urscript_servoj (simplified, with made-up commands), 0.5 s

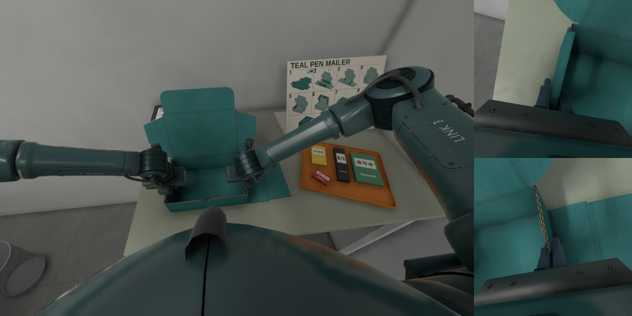R joints 88 19 -125 104 -132 59 -74, 456 -70 18, 43 1 -90, 0 -100 0, 3. L joints 84 38 -117 109 -127 64 -94, 446 170 24, 31 8 -95, 3 -100 -7, 12. Torso joints 445. Base. Head -7 50. Camera 103 -9 549, 64 -8 -76, -12 -99 0
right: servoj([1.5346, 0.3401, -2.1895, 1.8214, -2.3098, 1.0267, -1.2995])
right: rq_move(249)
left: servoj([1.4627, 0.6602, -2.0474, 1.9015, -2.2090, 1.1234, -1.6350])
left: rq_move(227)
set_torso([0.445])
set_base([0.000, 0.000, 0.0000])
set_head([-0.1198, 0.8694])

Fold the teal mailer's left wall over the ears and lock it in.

right: servoj([1.5127, 0.3269, -2.2008, 1.7953, -2.3238, 1.0221, -1.2944])
right: rq_move(247)
left: servoj([1.3706, 0.7234, -2.0789, 1.9775, -2.6395, 1.0638, -1.4051])
left: rq_move(245)
set_torso([0.443])
